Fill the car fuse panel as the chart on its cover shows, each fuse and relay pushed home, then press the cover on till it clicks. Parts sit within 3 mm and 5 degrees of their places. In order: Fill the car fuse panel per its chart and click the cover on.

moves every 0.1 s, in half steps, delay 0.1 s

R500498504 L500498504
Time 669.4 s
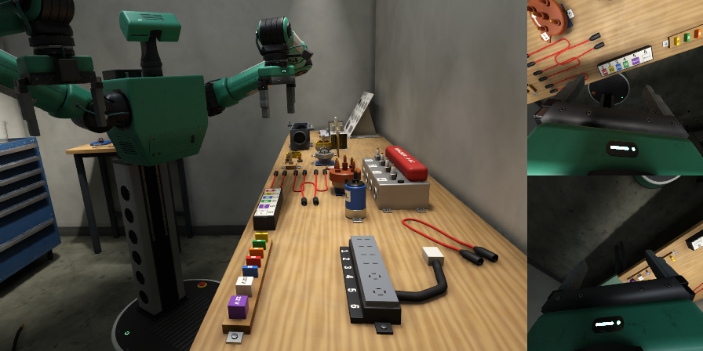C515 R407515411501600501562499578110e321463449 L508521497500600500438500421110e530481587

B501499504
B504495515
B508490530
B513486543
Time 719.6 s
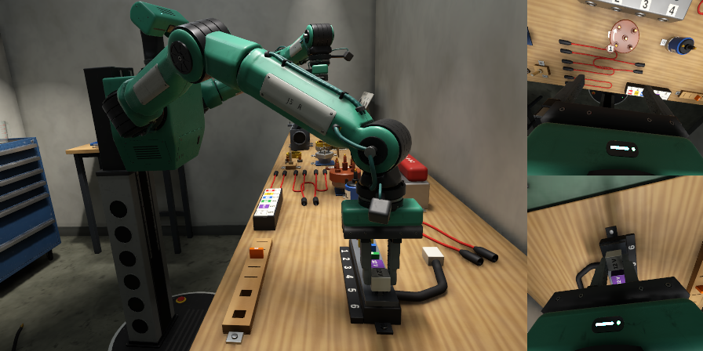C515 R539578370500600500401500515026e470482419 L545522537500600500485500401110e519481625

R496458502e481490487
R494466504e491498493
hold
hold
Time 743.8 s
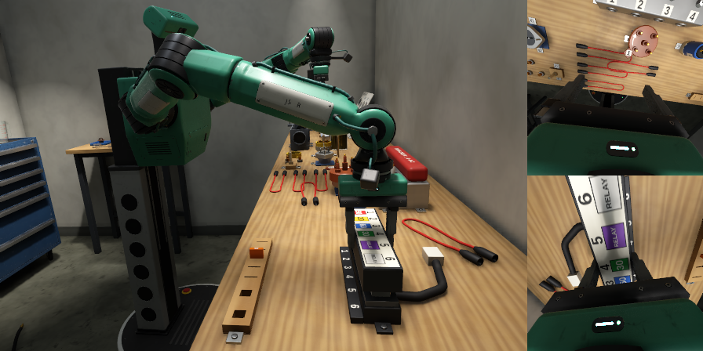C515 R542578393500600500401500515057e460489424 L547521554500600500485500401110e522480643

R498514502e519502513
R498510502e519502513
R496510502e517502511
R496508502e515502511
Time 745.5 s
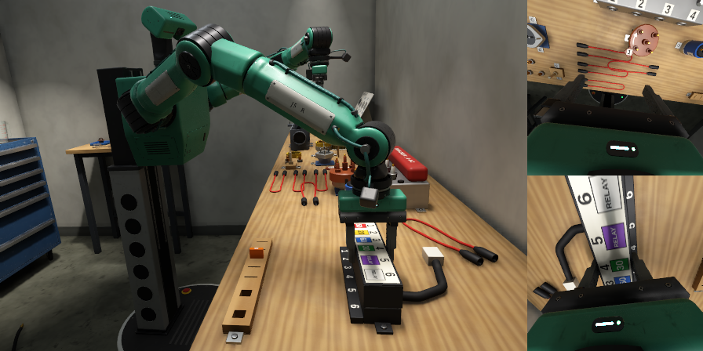C515 R542582393501600499401501515057e471484434 L547521555500600499485499401110e522481643

R496494502e487502489
R496490504
hold
hold
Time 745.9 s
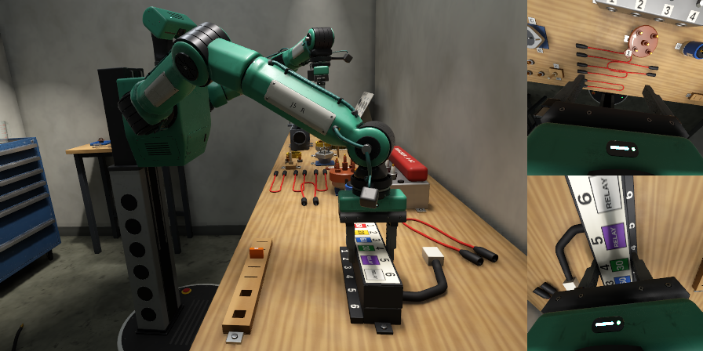C515 R542582393501600499401501515057e468482433 L548521554500600500485500401110e522481643

hold
R498490504500500502529
hold
hold
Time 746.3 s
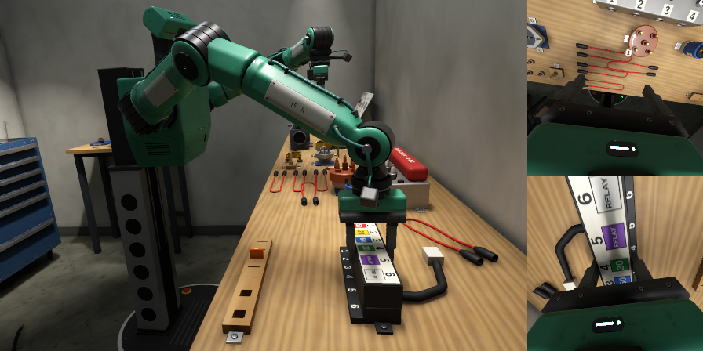C515 R542582393501600499401501515067e468482433 L547521554500600500485500401110e522480643

hold
R496496502
R496474500e489502491
R496444502e477494484
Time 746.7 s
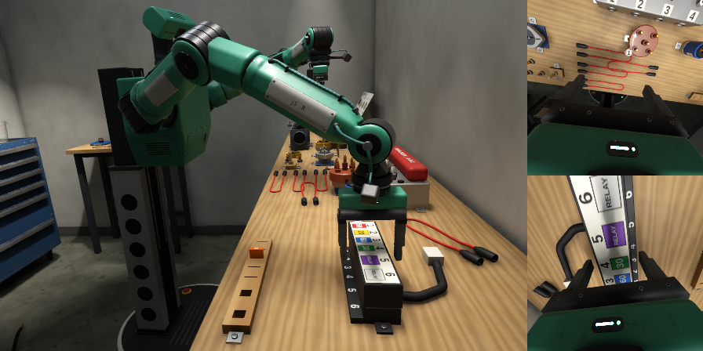C515 R542579393500600499401500515086e467482432 L547521554500600500485500401110e522480643

R491418509e460486477
R485404517e457472483
R470410532
R461424549
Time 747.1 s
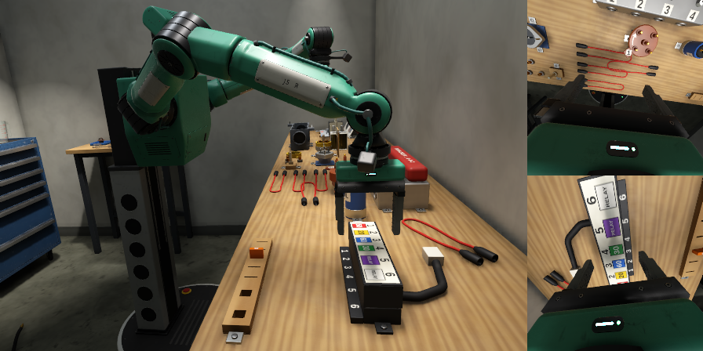C515 R539562397500600500401500515086e456474428 L547521554500600500485500401110e522480643

R459446551500500500500
R465464542
R478484524
hold
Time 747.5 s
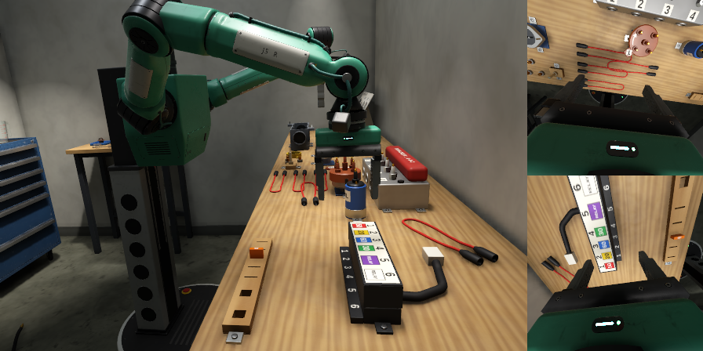C515 R532553405500600500401500515086e447466427 L547521554500600500485500401110e522480643

hold
hold
hold
hold
